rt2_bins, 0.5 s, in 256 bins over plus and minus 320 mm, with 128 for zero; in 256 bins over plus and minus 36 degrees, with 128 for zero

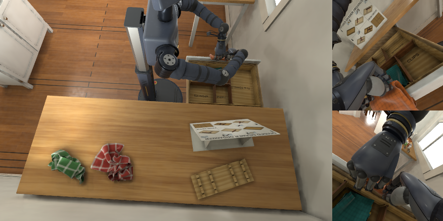R 545 132 155, -5 2 -100, -1 100 2, 0, tips 16 40 125, 21 53 126, 4 50 125, -12 47 122, -27 49 110. L 456 131 154, 7 -2 -100, -1 100 -2, 0, tips 13 -37 125, 22 -52 126, 4 -51 127, -13 -47 121, -27 -49 109. Base. Camera 92 -681 1202, -1 30 -95, 100 7 1

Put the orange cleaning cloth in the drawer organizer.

0 129 108 115 128 128 128 254 128 128 128 128 128 128 128 128 128 128 128 128 128 128 128 128 108 115 128 128 128 255 128 128 128 128 128 128 128 128 128 128 128 128 128 128 128 128 128 128
